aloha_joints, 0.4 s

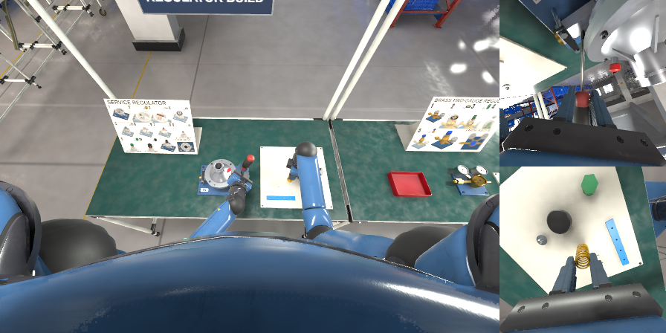R joints -2 5 89 1 -93 -70, 476 -199 107, 3 1 -100, -95 30 -3, 28. L joints -38 -14 95 -53 -36 29, 480 40 150, 88 -8 -47, 35 79 51, 28. Torso joints 845. Base. Camera 94 0 942, 45 1 -89, 2 -100 0
[-0.657, -0.244, 1.662, -0.928, -0.627, 0.501, 0.30, -0.037, 0.089, 1.560, 0.011, -1.616, -1.227, 0.30, 0.845, 0.000, 0.000, 0.000]

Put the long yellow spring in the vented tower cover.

[-0.655, -0.243, 1.660, -0.946, -0.631, 0.500, 0.00, -0.036, 0.016, 1.934, 0.104, -1.780, -1.165, 0.00, 0.845, 0.000, 0.000, 0.000]
